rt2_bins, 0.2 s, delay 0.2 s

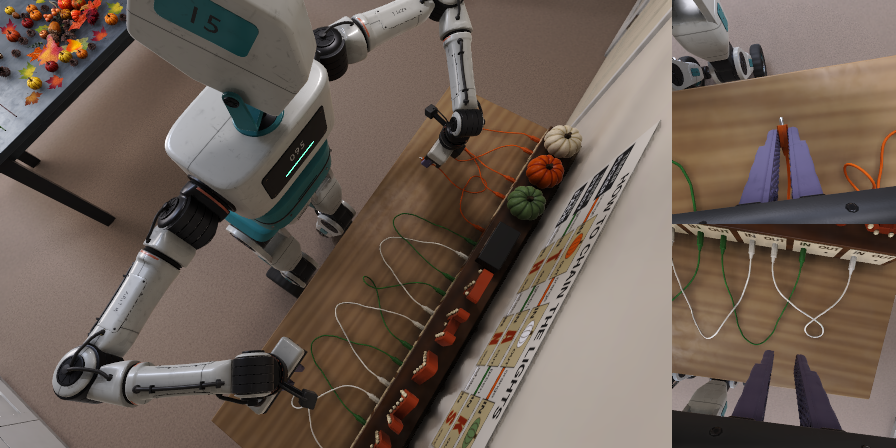R 370 -371 232, 6 0 -100, 0 -100 0, 26. L 323 314 57, -25 0 -97, 1 100 0, 12. Base. Camera 493 -247 1123, -25 22 -94, 82 57 -9

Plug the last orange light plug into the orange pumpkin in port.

0 128 128 128 128 128 128 204 138 138 136 128 128 185 255 128 128 128
